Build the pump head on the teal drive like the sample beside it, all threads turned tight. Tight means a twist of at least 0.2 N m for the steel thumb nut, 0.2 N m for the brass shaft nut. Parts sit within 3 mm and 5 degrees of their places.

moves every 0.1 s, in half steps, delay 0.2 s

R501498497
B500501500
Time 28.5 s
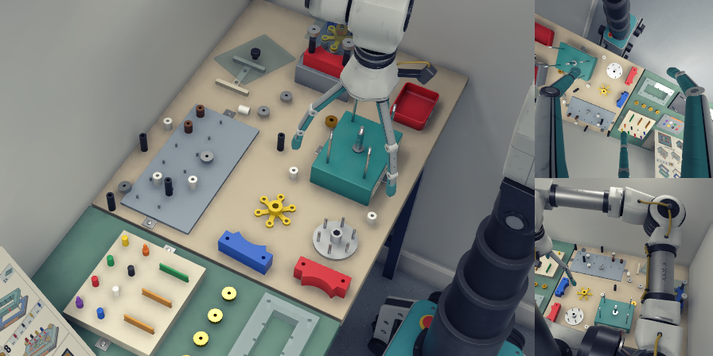C552 R545771473500600500448500415175t500404700i583548700m417548700e565704559

B499503500
B498506500
B497508500
B497508500
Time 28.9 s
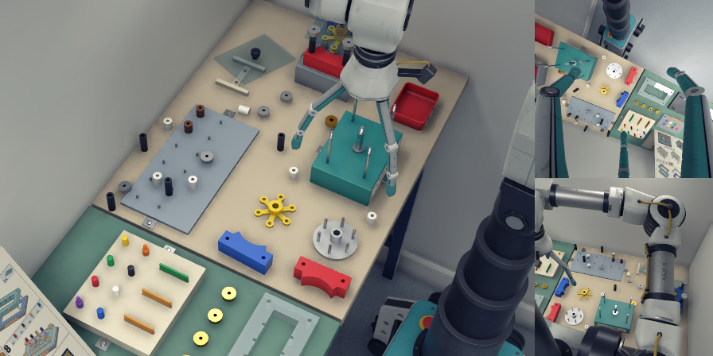C552 R545771473500600500448500415175t500404700i583548700m417548700e564704559

B498507500
R501500497 B498505500
hold
hold
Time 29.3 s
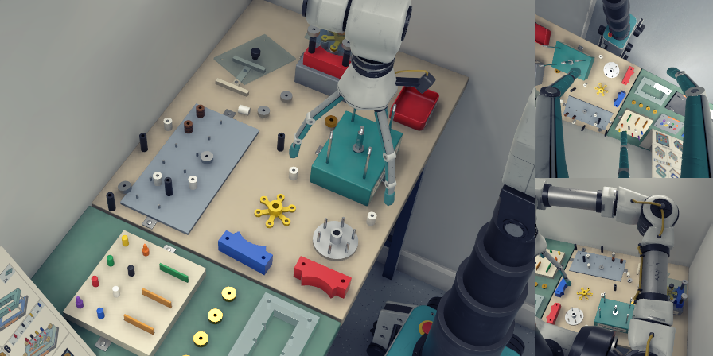C552 R544771468500600500448500415175t500404700i583548700m417548700e563704555

hold
hold
hold
hold
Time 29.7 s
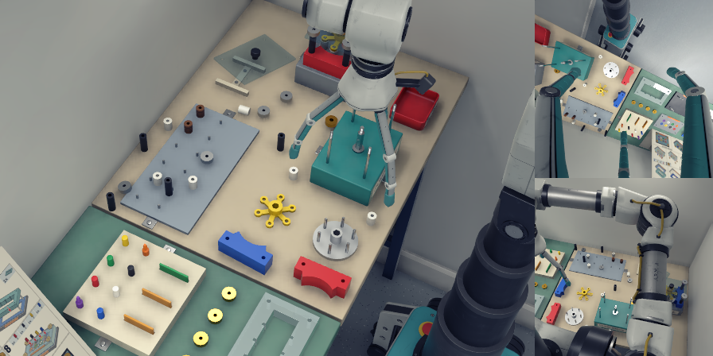C552 R544771468500600500448500415175t500404700i583548700m417548700e564704555

hold
hold
hold
hold
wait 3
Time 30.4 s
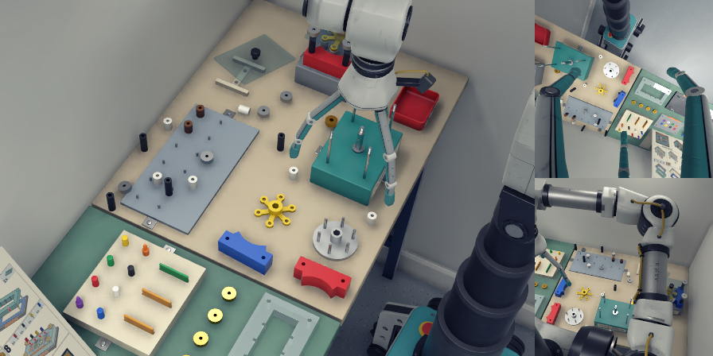C552 R545771468500600500448500415175t500404700i583548700m417548700e564704555

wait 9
R502504504500506500500t500504500i496498500m504498500
R503512510500514500500t500510500i492495500m508495500
R503522519500526500500t500512500i490494500m510494500
R502530526500538500500t500511500i490495500m510495500
R504534532500550500500t500511500i490495500m510495500
R504536534500558500500t500511500i491495500m509495500
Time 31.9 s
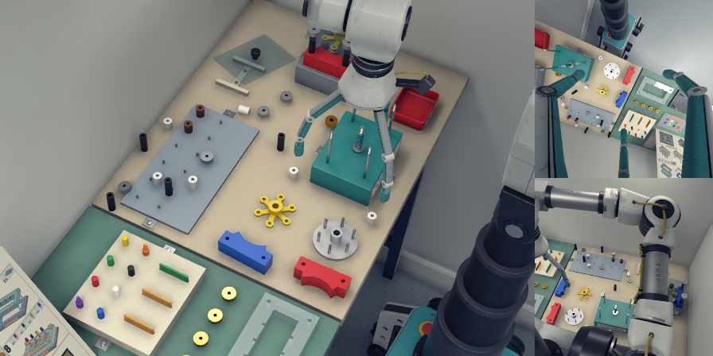C552 R545772470500600500442500418159t500414700i575543700m425543700e564705557

R505534531500562500500t500511500i491494500m509494500
R504534529502564499500t500511500i491494500m509494500
R503534528502564499500t500511500i491494500m509494500e514498526
R503534528500564500500t500511500i490495500m510495500
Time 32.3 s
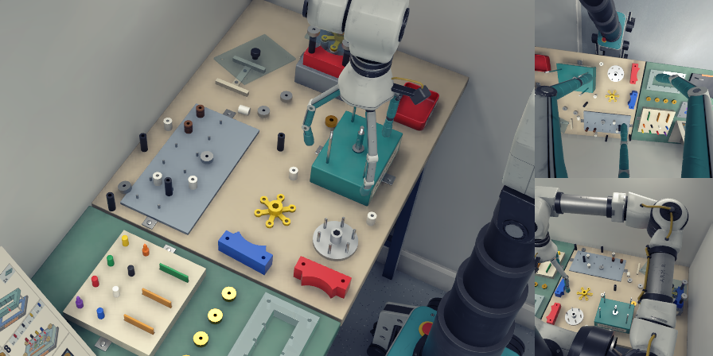C552 R545778476500600499420499439131t500429700i562536700m438536700e566706562

R504534525500564500500t500511500i490495500m510495500
R503536523500564500500t500511500i490494500m510494500
R501540520500564500500t500511500i490494500m510494500
R502544517500562500500t500512500i490494500m510494500
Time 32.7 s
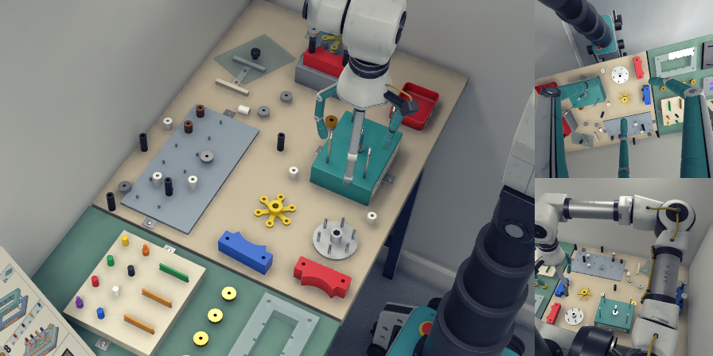C552 R546784481500600500404500472102t500444700i550529700m450529700e568706566

R503546514500558500500t500512500i490494500m510494500
R504546512500552500500t500512500i490494500m510494500e504506507
R501538506500540500500t500512500i489494500m511494500e502504504
R501530502502528499500t500513500i489494500m511494500e499504503
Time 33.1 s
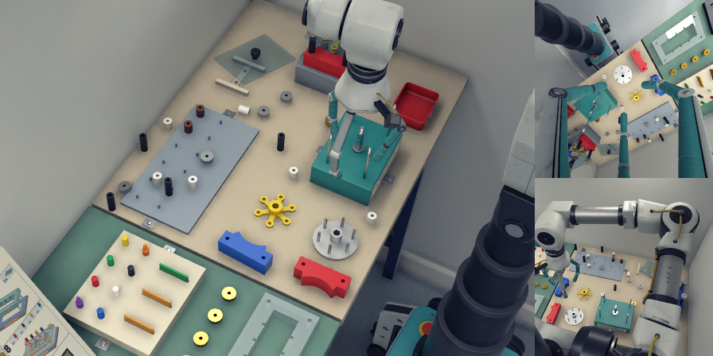C552 R546791484500600500400500506072t500459700i537521700m463521700e570708569

R501518497500516500500t500511500i489494500m511494500
Rt500506500i495497500m505497500
R501502497t500503500i495497500m505497500
Rt500508498i491495497m509495497
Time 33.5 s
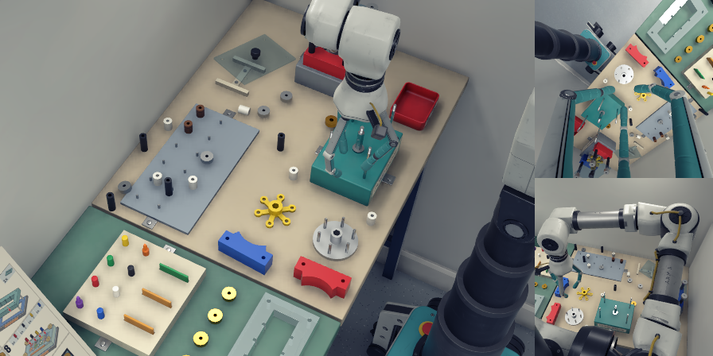C552 R546797485500600500403500525040t500476700i524514700m476514700e569708569

Rt500501500i498499500m502499500
Rt500498500
hold
hold
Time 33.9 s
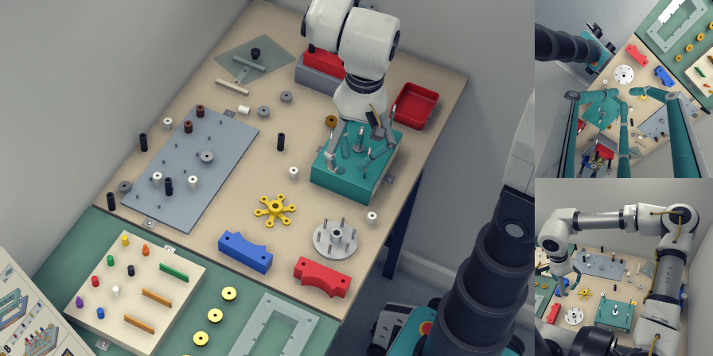C552 R546797486500600500404500527023t500482699i516509698m484509698e569709570

R502496495
hold
hold
hold
hold
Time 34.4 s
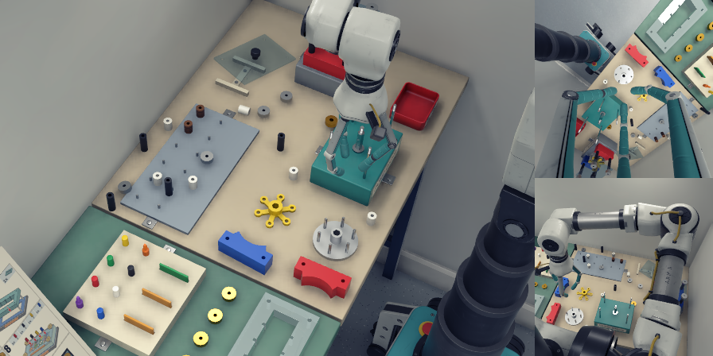C552 R546797485500600500404500526031t500478699i519511700m481511700e569709569

R500506496e497518504
R500516496e496542505
R501532497e493566508
R501546497e491582509
R501554497e490586507
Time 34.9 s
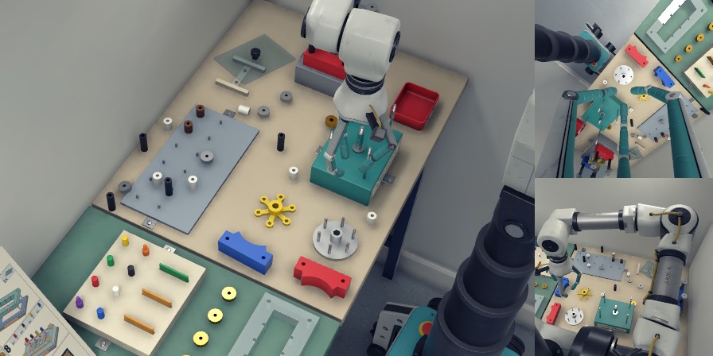C552 R546798485500600500404500526031t500478699i519511700m481511700e569711570

R501556497e492580506
R501550497e494572506
R501546497e496566505
R501550497e495570503
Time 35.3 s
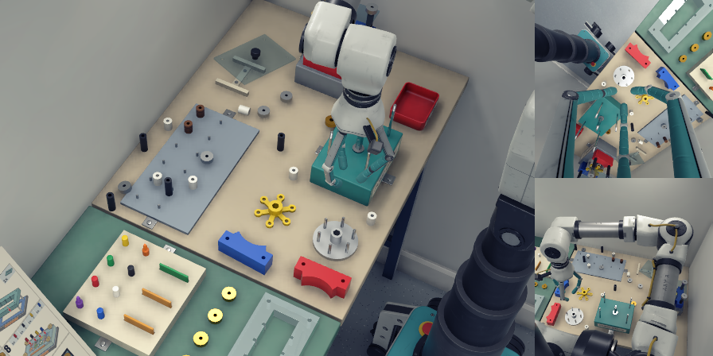C552 R546805485500600500404500526031t500478699i519511700m481511700e568724571

R501554497e493576504
R501560497e491582505
R501560497e489582506
R501558497e489580506
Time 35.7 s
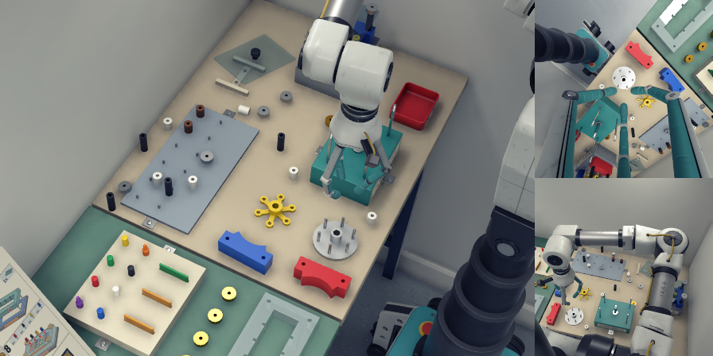C552 R546815485500600500404500526031t500478699i519511700m481511700e566735571

R501558497e488578504
R501556497e487576505
R501556497e487576505
R501558497e485578506
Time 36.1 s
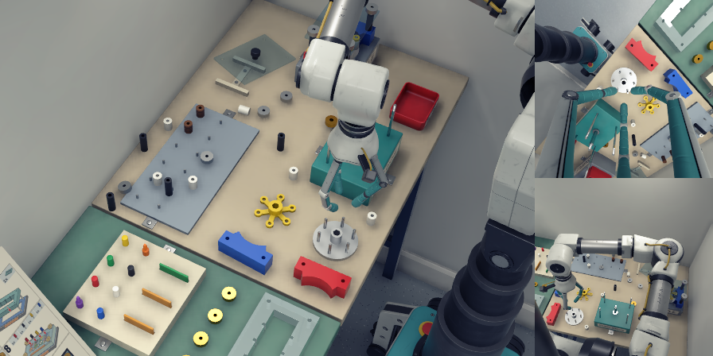C552 R546825485500600500404500526031t500478699i519511700m481511700e565748572

R501558497e485580506
R501554497e484578504
R500548496e484574504
R501536497e484564504
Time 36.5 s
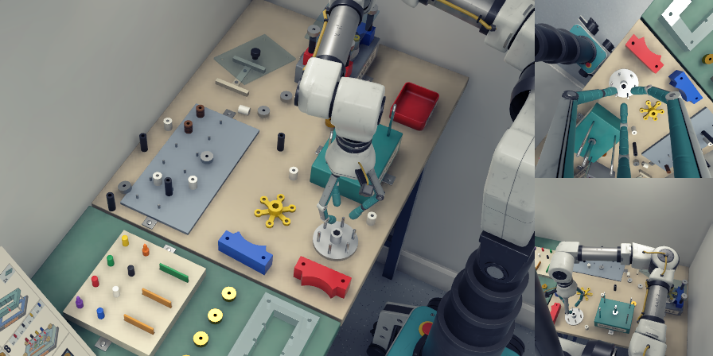C552 R546834485500600500404500526031t500478699i519511700m481511700e562760572

R501522497e488548502
Re493532504
hold
hold
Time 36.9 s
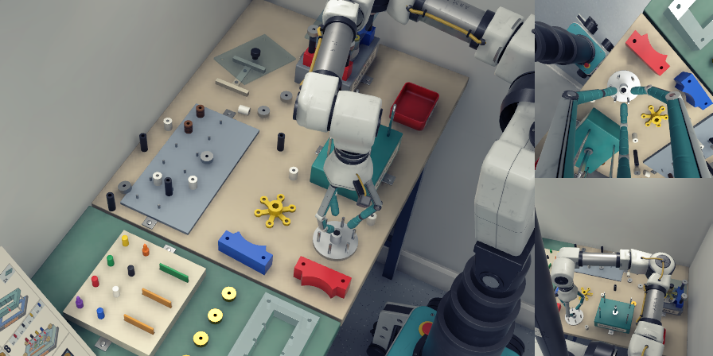C552 R546841485500600500404500526031t500478699i519511700m481511700e559771573

hold
hold
hold
R497500499 B498500500
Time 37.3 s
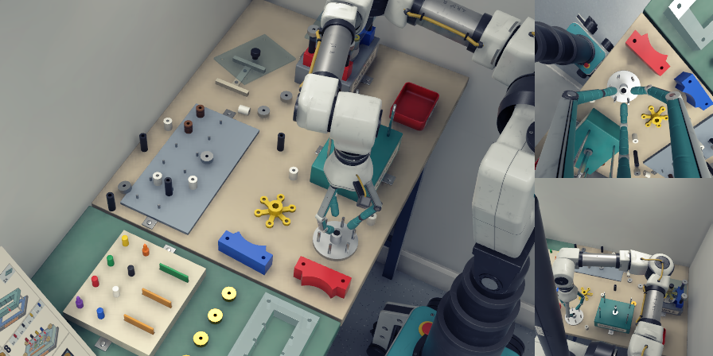C552 R546841485500600500404500526031t500478699i519511700m481511700e559773573

R492500502 B495500500
R488500507 B493500500
R484500508 B491500500
R477500512 B489500500
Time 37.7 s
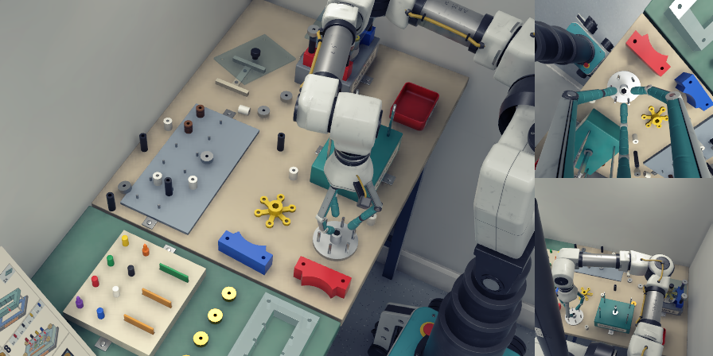C552 R546841485500600500404500526031t500478699i519511700m481511700e560773572

R475498513 B487500500
R472498515 B486500500
R468498517 B485500500
R466500518 B484500500
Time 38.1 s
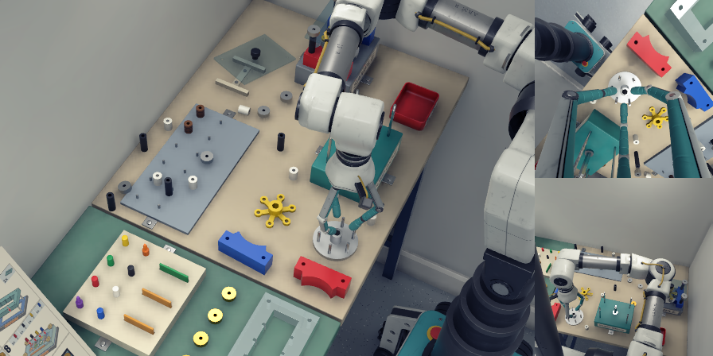C552 R547841485500600500404500526031t500478699i519511700m481511700e565773571

R466500518 B484500500
R468500517 B485500500
R468498517 B486500500
R468498517 B486500501
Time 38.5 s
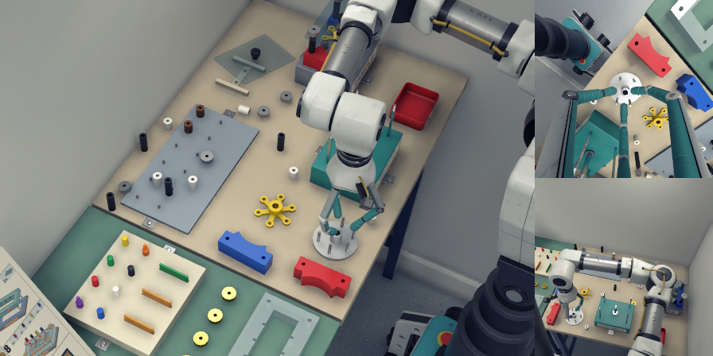C552 R547841484500600500404500526031t500478699i519511700m481511700e571774570

R472498515 B487500501
R477500512 B489500500
R481500510 B491500500
R484500508 B493500500
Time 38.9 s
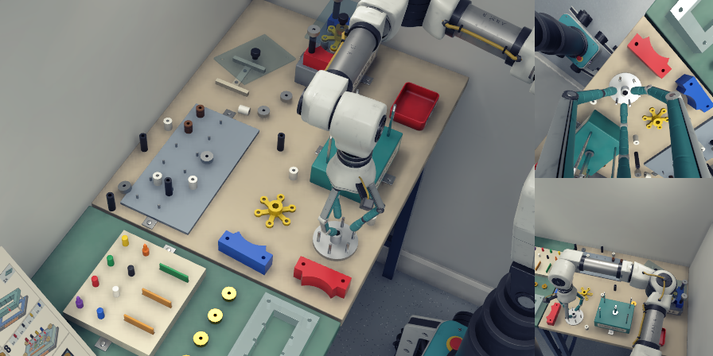C552 R547841484500600500404500526031t500478699i519511700m481511700e577774568

R488498504 B496500500
R492498502
R495500503
R497500504 B500501500
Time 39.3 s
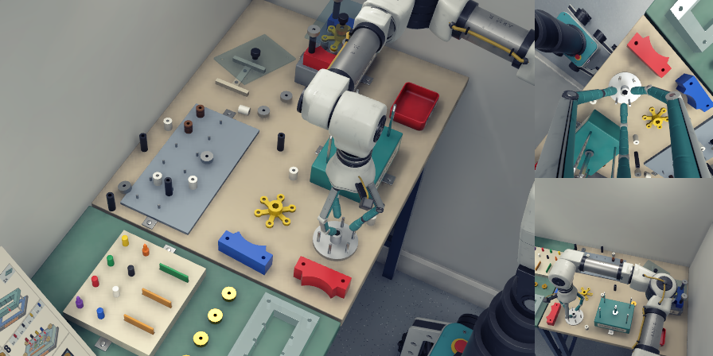C552 R547841484500600500404500526031t500478699i519511700m481511700e580774567

R502498504 B500503500
R505498504 B500504500
R506498506 B500505500
R506498508 B500505500
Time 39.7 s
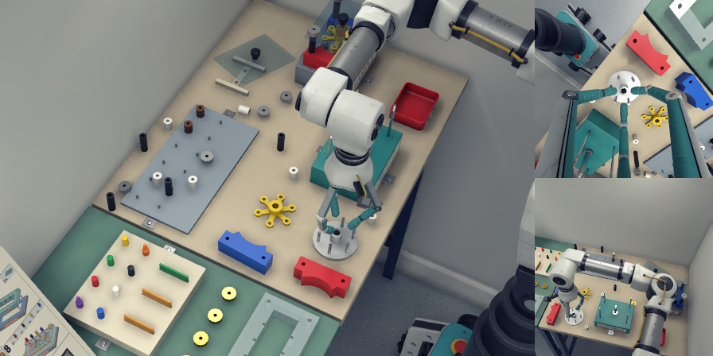C552 R546841485500600499404500526031t500478699i519511700m481511700e580774567

R508498511 B500506500
R510498515 B500507500
R511500517 B500509500
R514500518 B500510500
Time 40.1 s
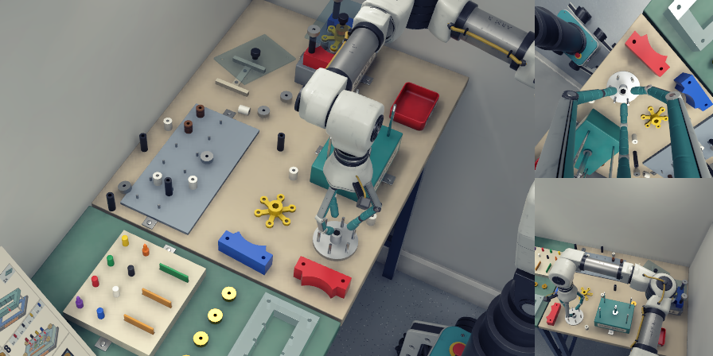C552 R546841485500600500404500526031t500478699i519511700m481511700e580774566

R514500518 B500510500
R516498521 B500511500
R518498525 B500512500
R519498526 B500513500
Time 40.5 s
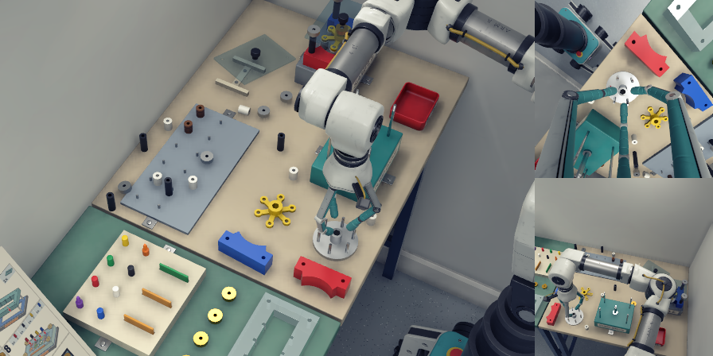C552 R546842484500600500404500526031t500478699i519511700m481511700e580774566

R519498526 B500513500
R520498528 B500514500
R520498530 B500514500
R521498532 B500515500
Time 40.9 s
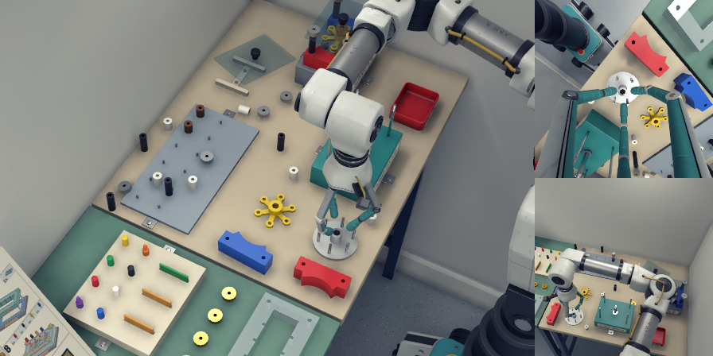C552 R546841484500600500404500526031t500478699i519511700m481511700e581775565

R521498532 B500516500
R522498533 B500516500
R522498533 B500516500
R523498535e539496536 B500517500
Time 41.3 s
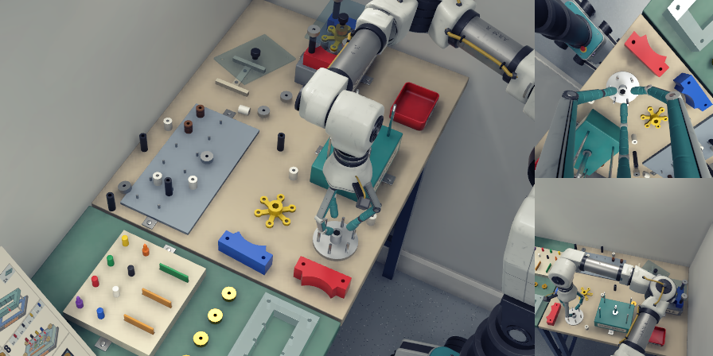C552 R546841484500600499404500526031t500478699i519511700m481511700e582775565

R524498537 B500517500
R523498535 B500517500
R526500536 B500517500
R526500536 B500518500
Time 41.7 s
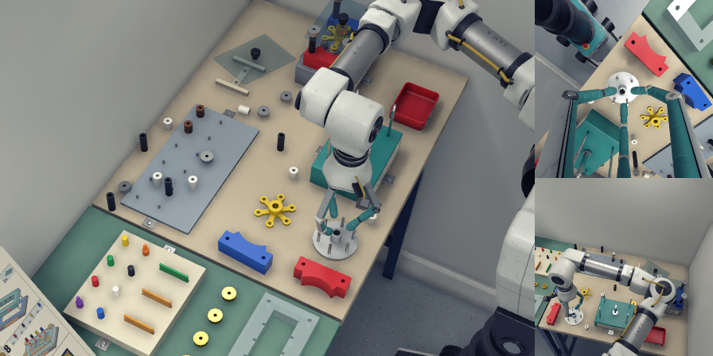C552 R545841484500600500404500526031t500478699i519511700m481511700e584775564

R524498537 B500518501
R524498537 B500517501
R524498537 B500517500
R524498537 B500517500
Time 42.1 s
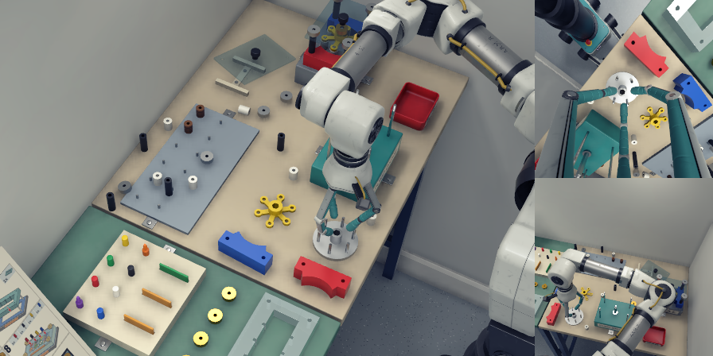C552 R545842484500600499403500526031t500478699i519511700m481511700e586775563

R525498534 B500517500
R522498533 B500516500
R522498533 B500516500
R522498533 B500515500
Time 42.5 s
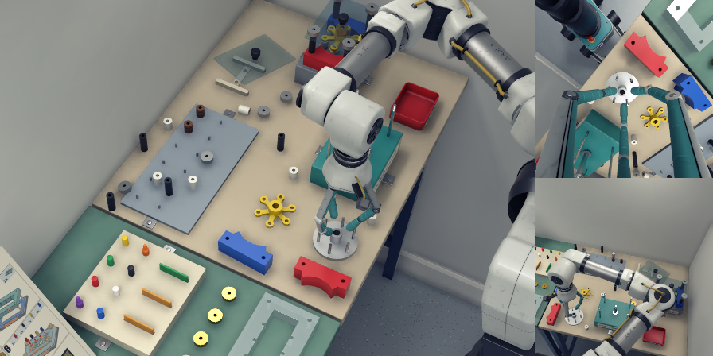C552 R545841484500600499403500526031t500478699i519511700m481511700e589776561

R521498532 B500515500
R521498532 B500514500
R520498530 B500514500
R519498526 B500513500
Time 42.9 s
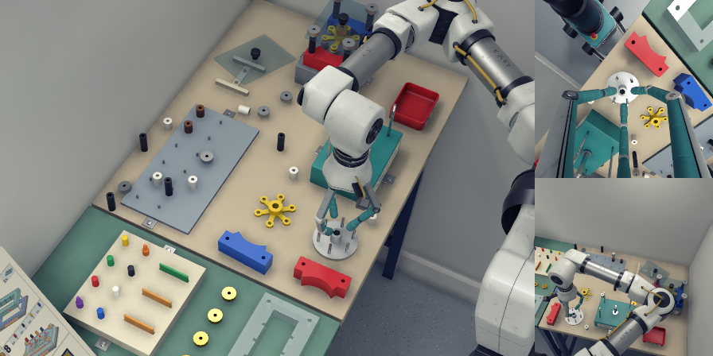C552 R546841484500600499403500526031t500478699i519511700m481511700e592776559

R518498525 B500512500
R517498523 B500511500
R517498523 B500511500
R516498521 B500510500
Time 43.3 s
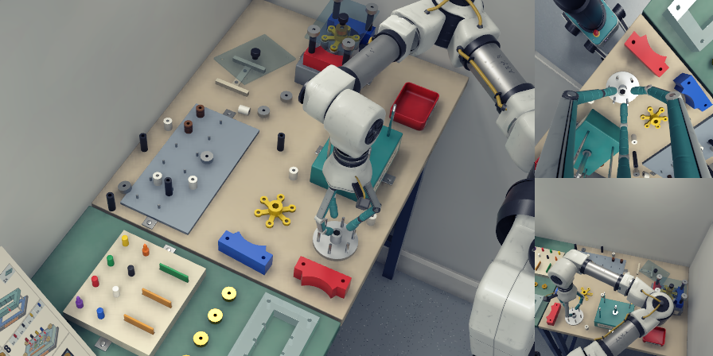C552 R546842484500600500403500526031t500478699i519511700m481511700e596777557

R514498518 B500509500
R511498517e533496512 B500508500
R510498515 B500507500
R508498511 B500506500
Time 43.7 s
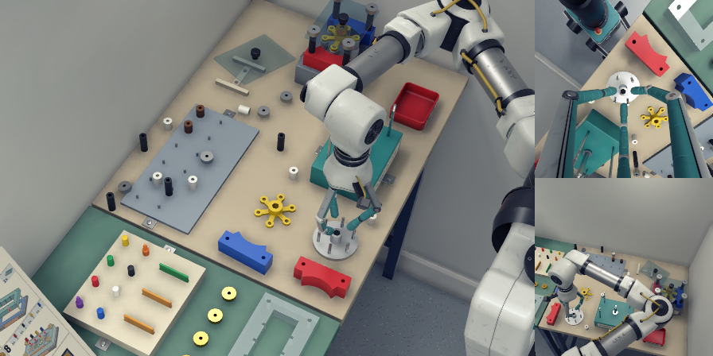C552 R546842485500600500403500526031t500478699i519511700m481511700e598777555

R509498509 B500505500
R506498508 B500504500
R506498506
B500501500
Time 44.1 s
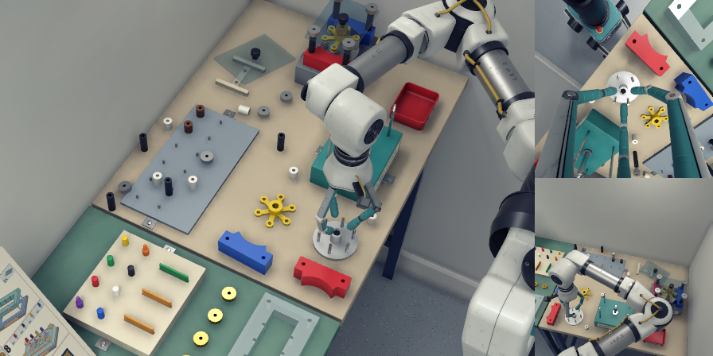C552 R546842485500600500403500526031t500478699i519511700m481511700e601777554

hold
hold
hold
R501510497
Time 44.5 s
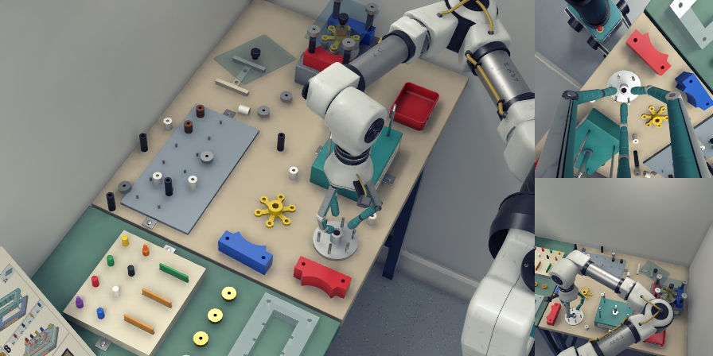C552 R546842485500600500403500526031t500478699i519511700m481511700e602777554

R501522497
R501540497
R499548498
R499548498
R499540498
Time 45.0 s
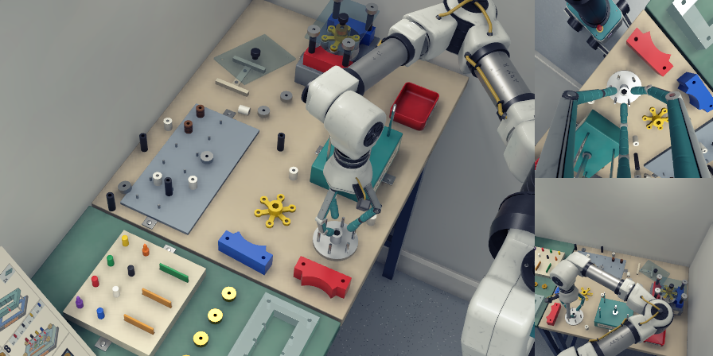C552 R546845486500600500403500526031t500478699i519511700m481511700e602778554

R501524497
R501512497
hold
hold
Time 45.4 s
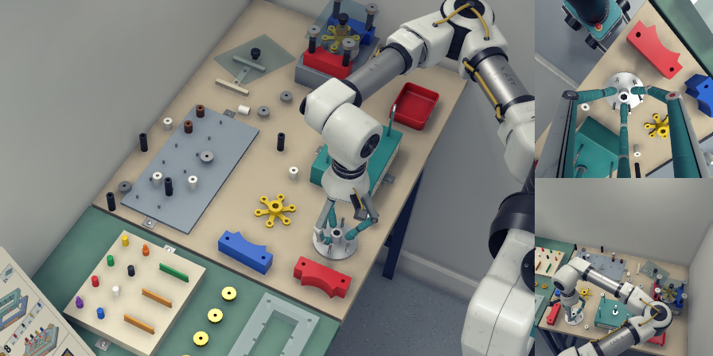C552 R546852486500600500403500526031t500478699i519511700m481511700e602782554

hold
Rt500502500i497498500m503498500
Rt500505500i495497500m505497500
hold
Rt500501500i498499499m502499499
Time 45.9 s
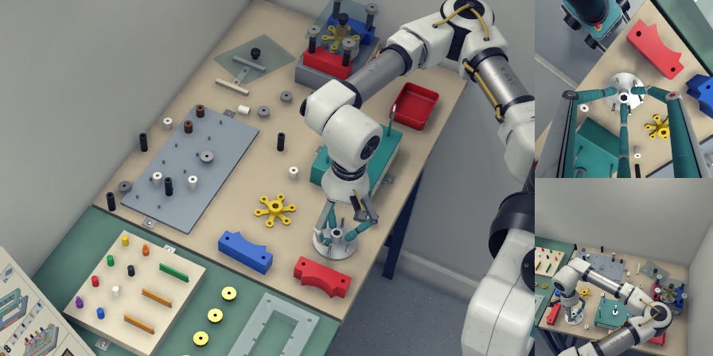C552 R546852486500600500403500526030t500479699i518511700m482511700e602783554

Rt500504498i493496497m507496497
Rt500510496i486492494m514492494
Rt500511497i485492495m514492495
Ri487492495m514493495
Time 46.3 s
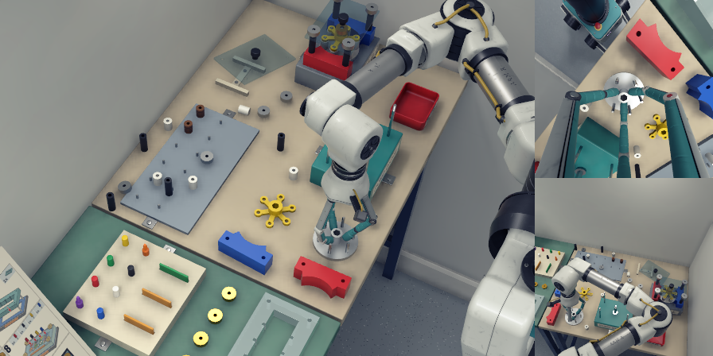C552 R546852486500600500403500526021t500482699i515508699m485509699e602783554

Ri487492495m514493495
Rt500509497i487491495m515492495
R501494497t500510497i486491495
R501476497502502499500
R501452497502506499500i485491494m516492494
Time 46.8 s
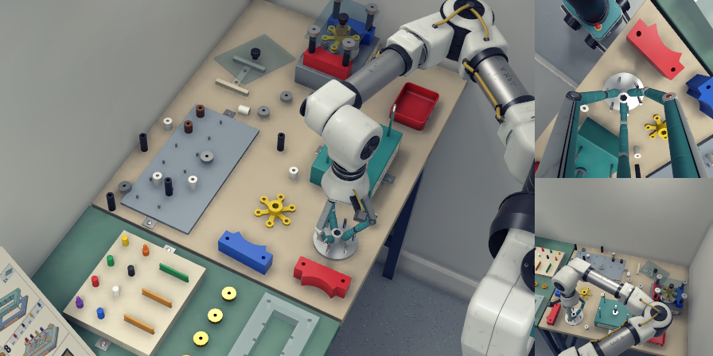C552 R546853486500600500403500526016t500485698i512507699m487507699e602783554

R500416496501514502500
R501384497501524502500t500511496i485490493m517492493e504444498
R503356505500536500500t500513495i483489492m519491492e510428497
R508342519500548500500i482488492m520490492e525424500
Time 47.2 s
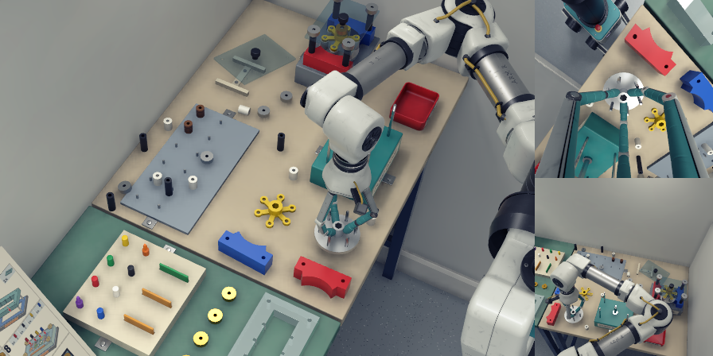C552 R546844486500600500405500531016t500485698i512507699m487507699e601780554

R516348551500558500500e555432505
R525366584500564500500
R534396618500566500500
R540422639500566500500
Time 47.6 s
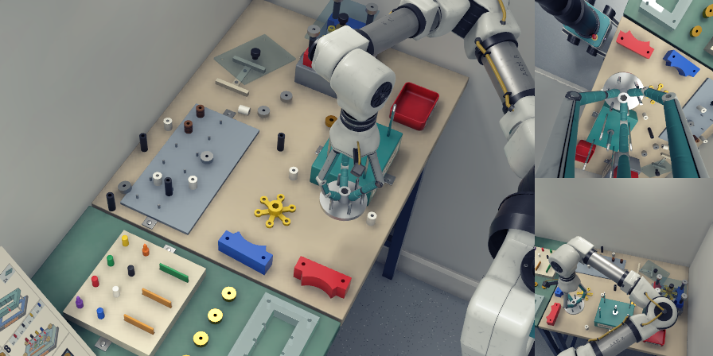C552 R547823489500600500414500551016t500485698i512507699m488507699e604768554

R543448654500566500500
R545468657502562499500e623516509
R540504639502554499500e607522502
R533538614502544499500
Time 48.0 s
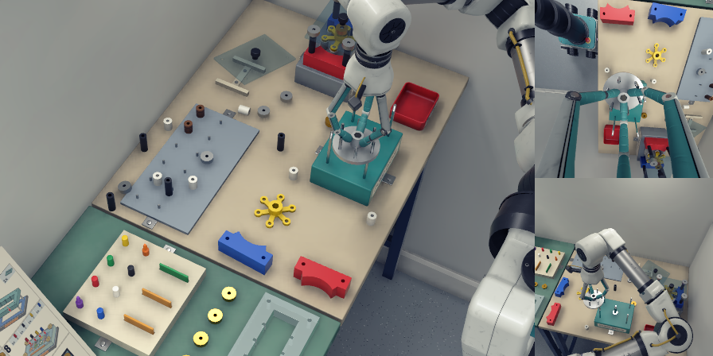C552 R553808513499600499442500582016t500485698i512507699m488507699e623766556

R521556573502530499500
R512558539502520499500
R505538513
hold
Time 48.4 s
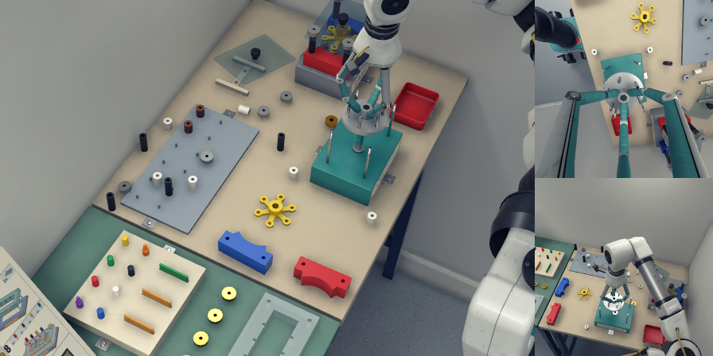C552 R558813531500600499462501592016t500485698i512507699m488507699e638769557

R501504497
hold
hold
hold
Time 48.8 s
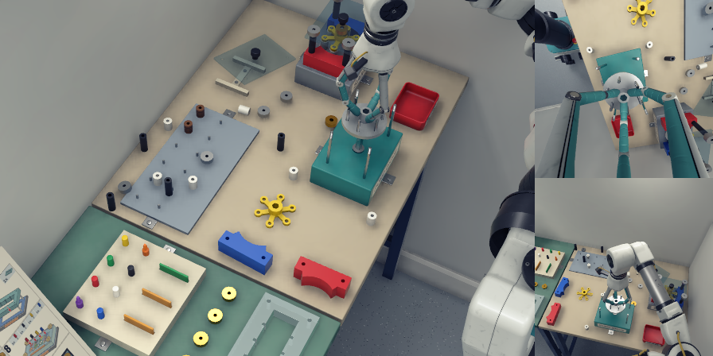C552 R559818533500600500466500594016t500485698i512507699m488507699e640771557

R500504496503500501500
R498512496505500502500
R498522496
R501528497
R501530497
R501528497
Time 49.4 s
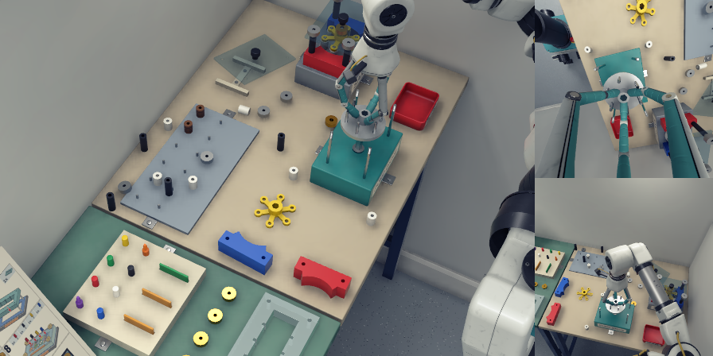C552 R559819533499600501466498594016t500485698i512507699m488507699e640772557

R501524497
R501520497
hold
R500506496
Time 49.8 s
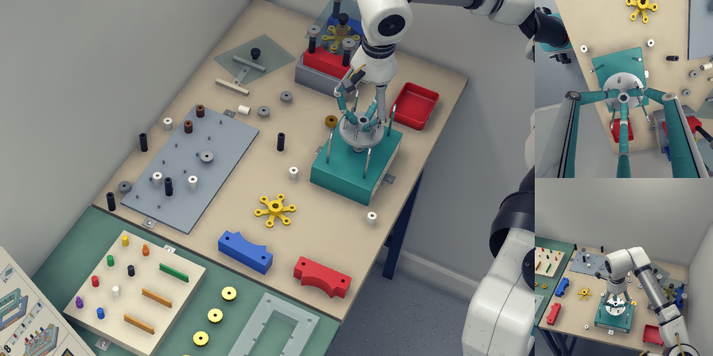C552 R559825533499600502466498594016t500485698i512507699m488507699e641774557

R500500496
hold
hold
R501512497
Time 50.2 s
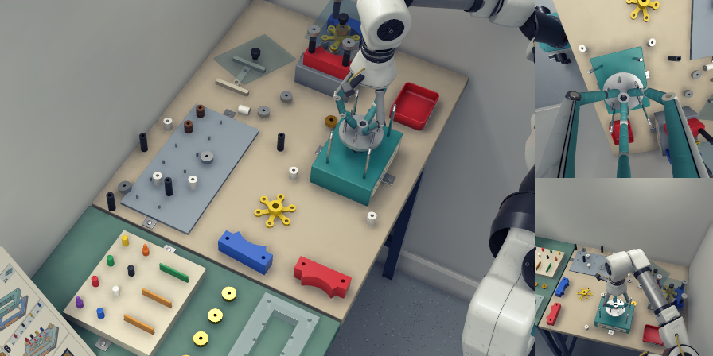C552 R559827533499600502466498594016t500485698i512507699m488507699e641774557

R501528497
R501542497
R501546497
R501542497
